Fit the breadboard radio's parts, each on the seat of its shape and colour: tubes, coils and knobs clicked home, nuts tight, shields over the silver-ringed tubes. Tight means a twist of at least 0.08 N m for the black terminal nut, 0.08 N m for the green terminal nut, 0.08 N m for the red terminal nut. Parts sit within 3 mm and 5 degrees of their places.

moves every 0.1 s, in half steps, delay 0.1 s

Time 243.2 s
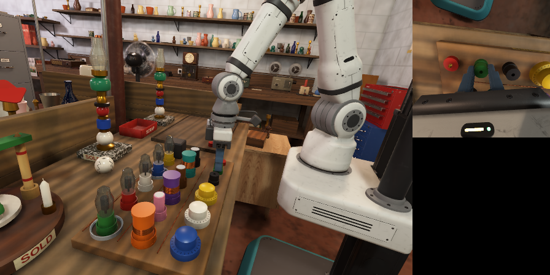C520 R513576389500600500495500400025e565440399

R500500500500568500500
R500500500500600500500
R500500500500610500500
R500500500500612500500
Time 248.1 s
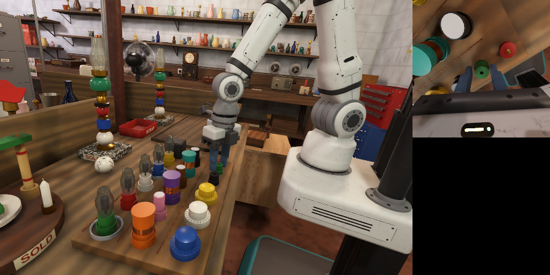C520 R513576389500600500558500582034e565440399

R500500500500396500500
R500500500500394500500
R500500500500394500500
R500500500500396500500
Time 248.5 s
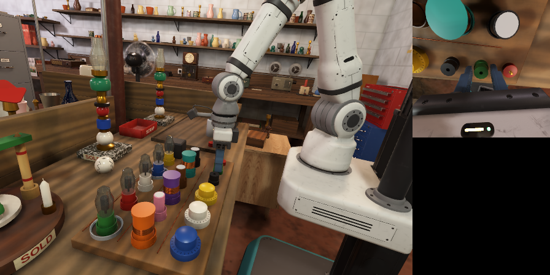C520 R513576389500600500495500600034e565440399

R502500499498396501500
R502500499498394501500
R500500500500394500500
R498498501500396500500
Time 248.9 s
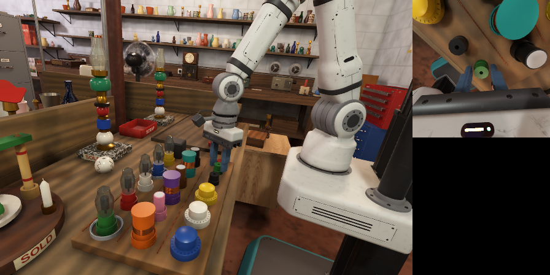C520 R513576389500600500427500568034e565440399

R500498500500396500500
R501500502500418500500
R500500500500458500500
R500500500
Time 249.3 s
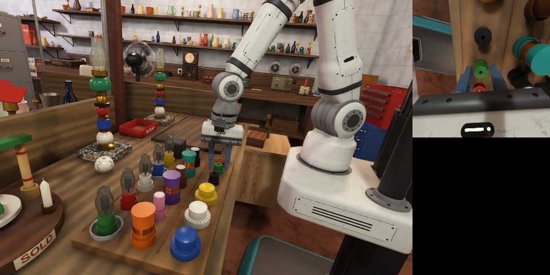C520 R513576389500600500400500504034e565440399

hold
R500500500500500500466
hold
hold
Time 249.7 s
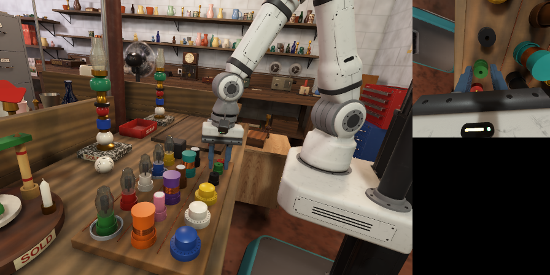C520 R513576389500600500400500499033e565440399

hold
hold
hold
R498500501500524500500
R498500501500566500500
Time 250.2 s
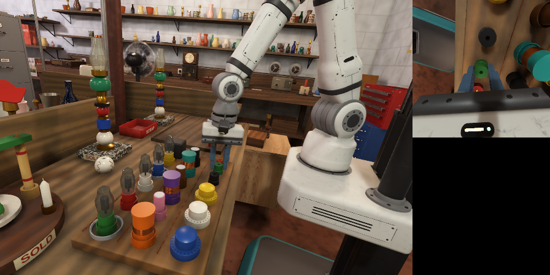C520 R513576389500600500400500499025e565440399

R497500499500598500500
R499500498500612500500
R497500499501612502500
R498500501502610499500
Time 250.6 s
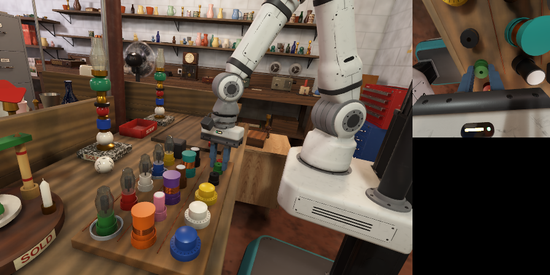C520 R513576389500600500416500554026e565440399

R498500501500612500500
R498500501500612500500
R498500501500612500500
R500500500502612499500
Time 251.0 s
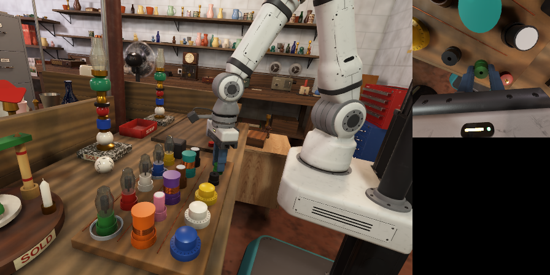C520 R513576389500600500479500598027e565440399

R501500502502610499500
R500500500500612500500
R500500500500612500500
R500500500500610500500
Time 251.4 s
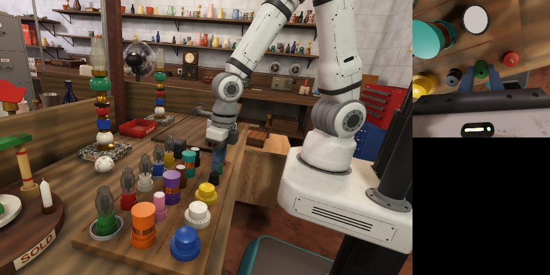C520 R513576389500600500555500584026e565440399

R500500500500612500500
R499500498501610502500
R499500498502588499500
R499500498500546500500
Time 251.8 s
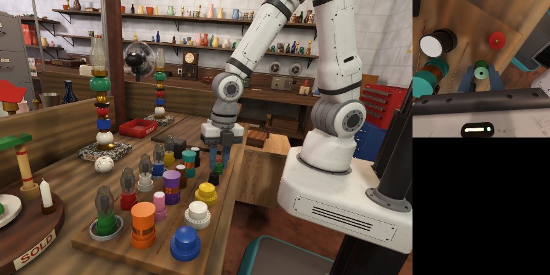C520 R513576389500600500598500521027e565440399

hold
hold
R498500501500502500511
hold
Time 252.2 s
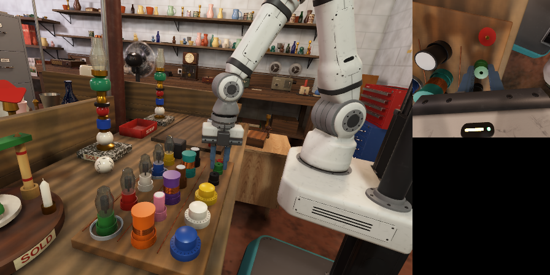C520 R513576389500600500600500501025e565440399

hold
hold
hold
hold
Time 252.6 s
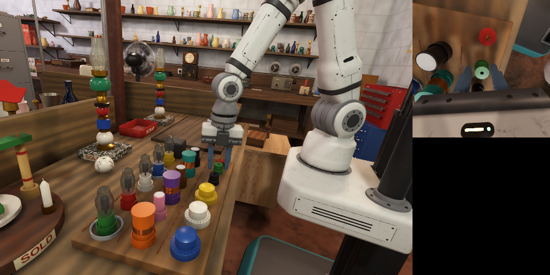C520 R513576389500600500600500500036e565440399

R502496499
R502484499
R501470502500498500503
R499472517500492500500
R497484534500484500500
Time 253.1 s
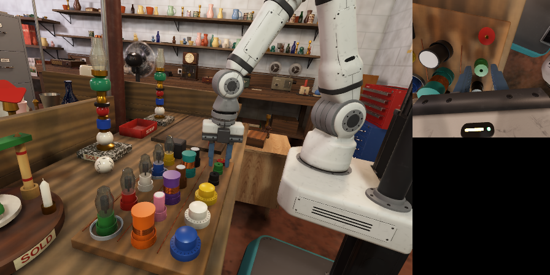C520 R513573389500600500600500501036e568439400

R496494556500474500500
R498496574500468500500
R497498584500464500500
R496500586500462500500
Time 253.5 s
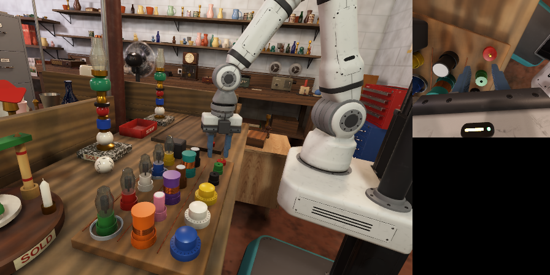C520 R513571400500600500598500518039e570438404

R497502588500460500500
R497502588501460502500
R497504588503460501500
R496506586502460499500
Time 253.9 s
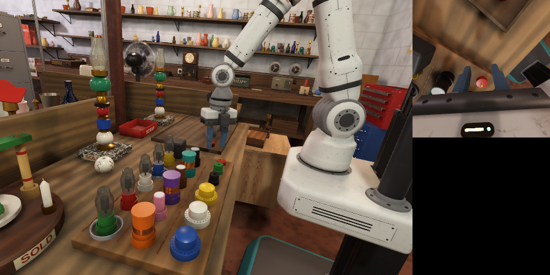C520 R512571419500600499589500545039e569438411

R496510586500460500500
R496514586500462500500
R497514581503464501500
R497516569503468501500
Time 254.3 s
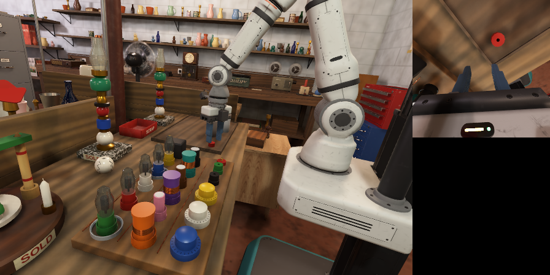C520 R511573437500600499573501568039e566440419

R496512551501476502500
R497510534500484500500
R499504517
hold
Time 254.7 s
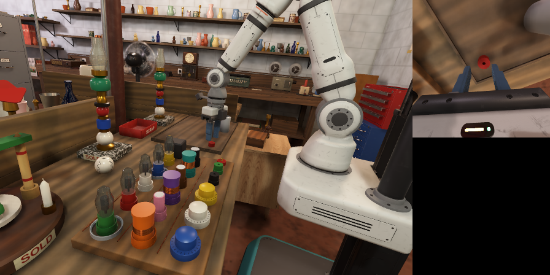C520 R511576449500600500559501581039e562442425

hold
R500500500
R500502500
R501516502
R499530503500498500500
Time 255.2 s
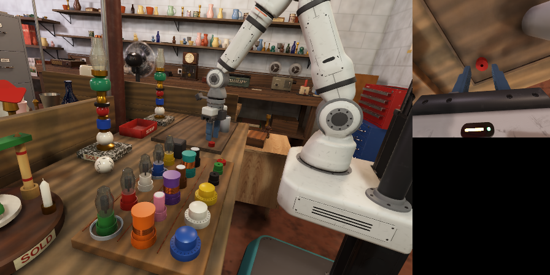C520 R511576450500600500559500581039e562443426

R499534503
R500528500
R502516499
hold
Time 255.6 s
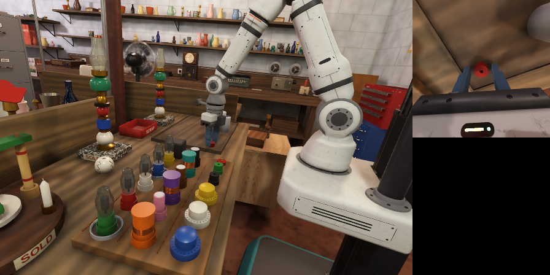C520 R511582450500600500558500582039e557445428

hold
R500500500500500500461
hold
hold
hold
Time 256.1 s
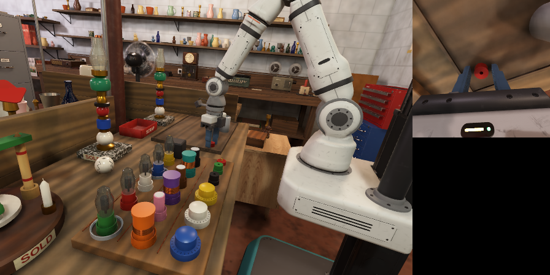C520 R511583450500600500558500582038e557446428

hold
hold
hold
hold
R502484499
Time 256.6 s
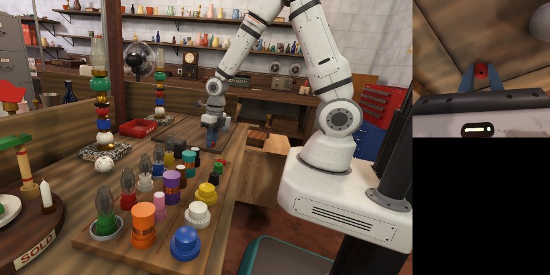C520 R511583450500600500558500582025e557446428

R501472495500496500500
R504468479500488500500
R505472462500480500500
R506470445500472500500
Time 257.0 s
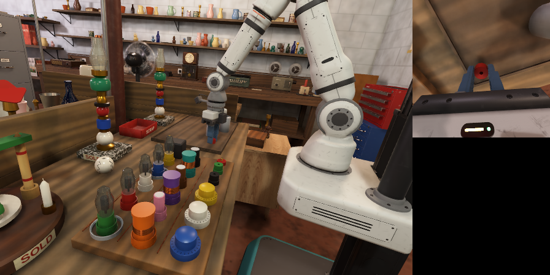C520 R511578447500600500553500585025e560444426

R509468434500466500500
R509468427500464500500
R510472424500464500500
R510476424499464498500
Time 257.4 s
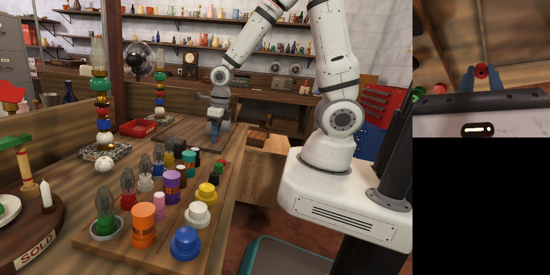C520 R513571433500600501531499595025e567439418

R512480423497464499500
R511488421498464501500
R511496421498464501500
R509504429499468498500
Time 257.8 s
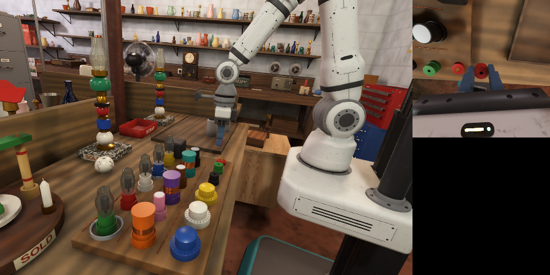C520 R515568416500600501505499600025e573437410

R508508439499472498500
R505508455500480500500
R505508469498486501500
R502504485
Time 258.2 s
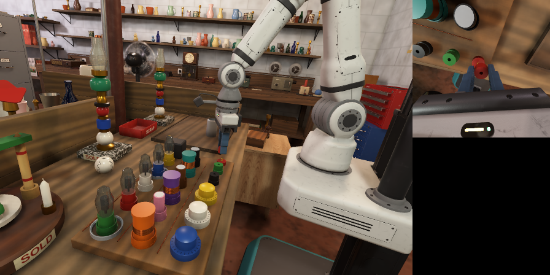C520 R517569404500600501486499599025e574436406

hold
R500500500500500500500
hold
hold
R499508503
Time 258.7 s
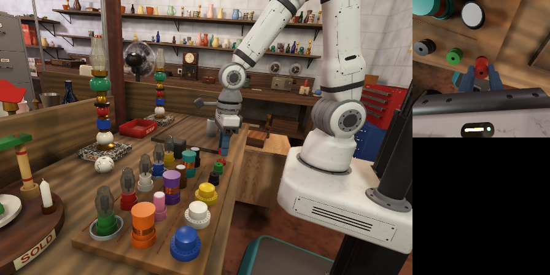C520 R517570403500600500484500599025e573437405

R499516503
R498518501
R500516500
R500516500
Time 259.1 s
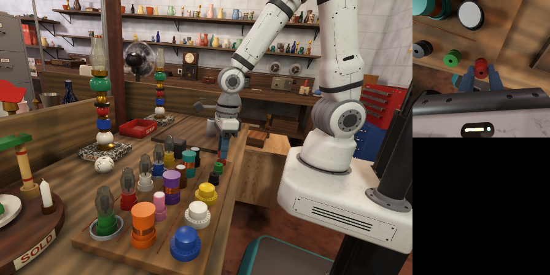C520 R517573403500600500484500599025e571437405

R500516500500506500500
R500510500500542500500
R498502501500580500500
R498502501500600500500
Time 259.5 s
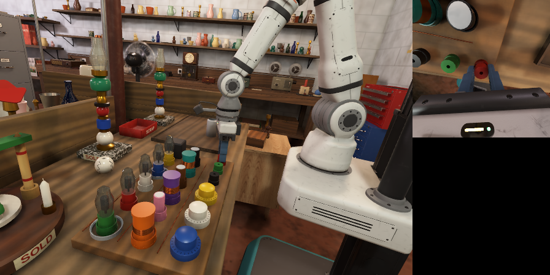C520 R517575403500600500504500600025e568438405

R498502501500604500500
R498502501500604500500
R498502501502604499500
R498502501502604499500
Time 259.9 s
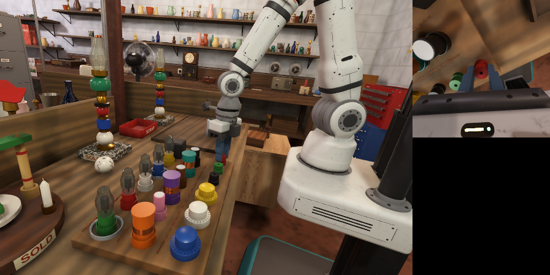C520 R517575403500600500571500571025e568438405

R500502500502604499500
R500502500502604499500
R500502500502606499500
R498502501502606499500
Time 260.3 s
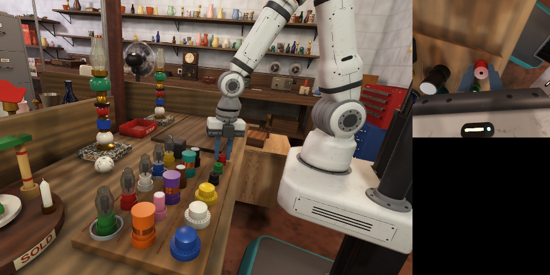C520 R517575404500600500600500493025e568438405

R498502501502604499500
R498502501502604499500
R497502499500604500500
R497502499500604500500
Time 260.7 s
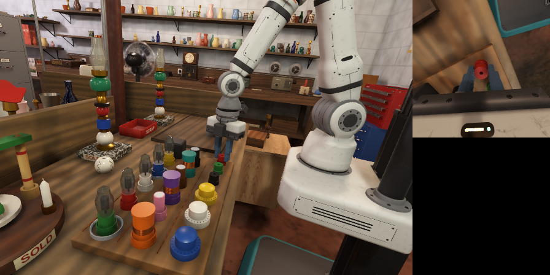C520 R517575404500600500575500433025e568438405

R497502499500598500500
R497502499500564500500
hold
hold
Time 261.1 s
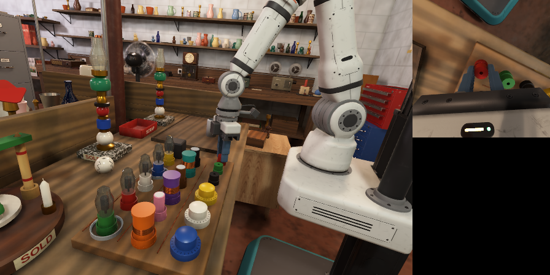C520 R517575403500600500528500404025e568438405

hold
R498502501500500500510
R498502501500500500509
hold
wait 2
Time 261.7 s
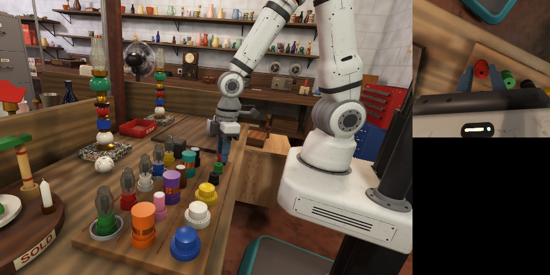C520 R517576404500600499528499404034e568438406

hold
R500498500500476500500
R500498500500432500500
R499496498500398500500
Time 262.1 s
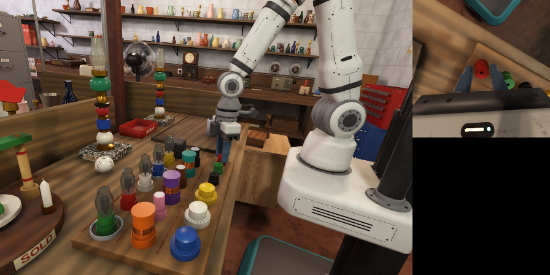C520 R517576404500600500540499408034e568438405

R499498498500388500500
R500498500500388500500
R500500500498388501500
R500500500498386501500
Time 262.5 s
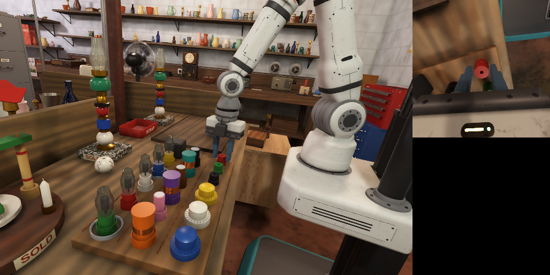C520 R517575403500600500594500465034e568438405

R500500500500386500500
R500500500500386500500
R500500500500386500500
R501500502500386500500
